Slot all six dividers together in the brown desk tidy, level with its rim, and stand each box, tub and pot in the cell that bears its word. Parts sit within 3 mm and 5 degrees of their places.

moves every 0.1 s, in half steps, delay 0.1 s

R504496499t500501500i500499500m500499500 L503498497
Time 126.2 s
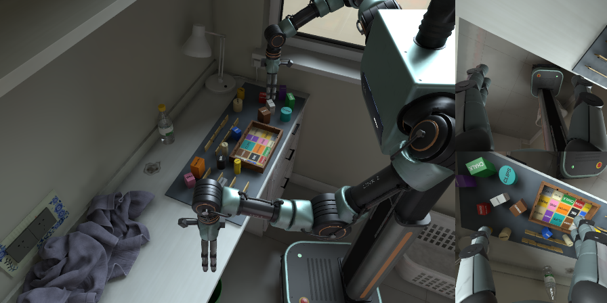C548 R546736555500600500495500400126t500425646i512574647m488574647e613635562 L487735370500600500505500600126t500575645i512426647m488426647e565694366

R501502502500518500500t500509500i500491500m500491500 L506488498501500510500
R495510504498546501500t500512500i500488500m500488500 L513474497501500523500
R491514505497566503500t500511500i500489500m500489500 L520464496503500531500
R491518508498576501500t500508499i500490499m500490499 L522458495502500537500
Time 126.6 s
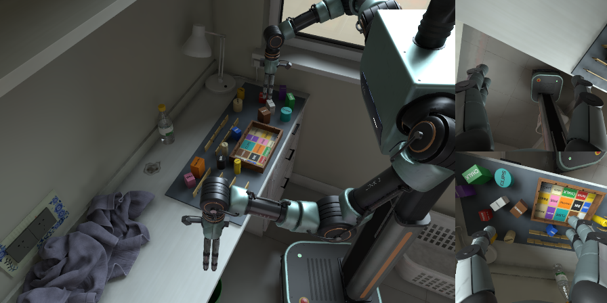C548 R544737556500600499474499404112t500435646i512564647m488564647e617643561 L488732370489599500505500600126t500575645i512426647m488426647e569697366

R489518509498578501500t500507500i500489500m500489500 L519456495502500537500
R488520507498576501500t500506500i500489500m500489500 L519458495502500537500
R486520509500576503500t500506500i500488500m500488500 L519460495502500537500
R485520507498578504500t500507500i500489500m500489500 L519460495502500537500
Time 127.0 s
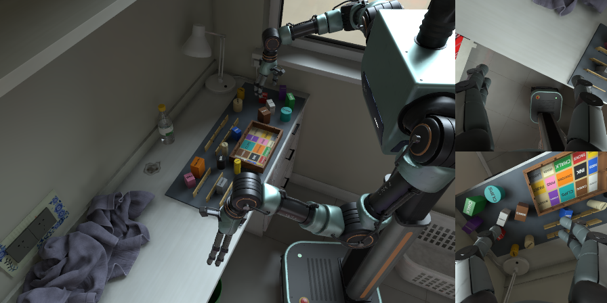C548 R542742558498600498426497433091t500443646i512551647m488551647e618657556 L491723369463593502505500600126t500575645i512426647m488426647e583702364

R488518507498578504500t500508500i500489500m500489500 L519458495502500537500
R488518507500578503500t500508500i500488500m500488500 L519458495501500538500
R488520507500580503500t500509500i500488500m500488500 L520458493501500538500
R488520507501578504500t500509500i500488500m500488500 L519460495502500537500
